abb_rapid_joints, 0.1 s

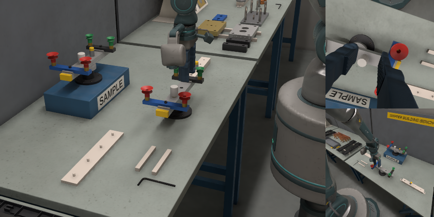R joints -8 19 125 -5 37 13, 454 48 167, 1 -5 -100, 2 100 -5, 40. Torso joints 244. Base. Camera 52 1275 744, 32 -82 -47, -93 -35 -1
MoveAbsJ [-8.2,18.6,124.5,-5.0,36.7,13.1], vmax, fine, tool0;
g_MoveTo 39.6;
Set_torso [244.0];
Set_base [0.0,0.0,0.0];

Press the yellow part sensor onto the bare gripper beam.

MoveAbsJ [0.4,19.2,123.0,-4.6,37.1,4.1], vmax, fine, tool0;
g_MoveTo 34.6;
Set_base [0.0,0.1,0.0];
